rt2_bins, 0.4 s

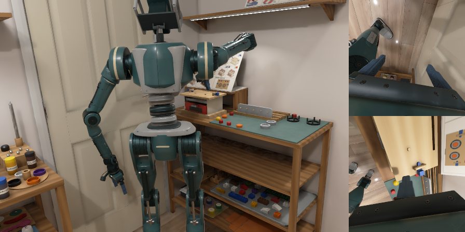R 428 -225 1059, 27 -25 -93, 70 -62 37, 0. L 130 328 514, 14 -14 -98, 72 70 0, 110. Base. Camera -1325 -215 1387, 95 12 -28, 11 -99 -6

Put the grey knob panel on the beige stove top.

0 131 47 133 147 145 129 255 128 128 128 128 128 128 0 128 128 128
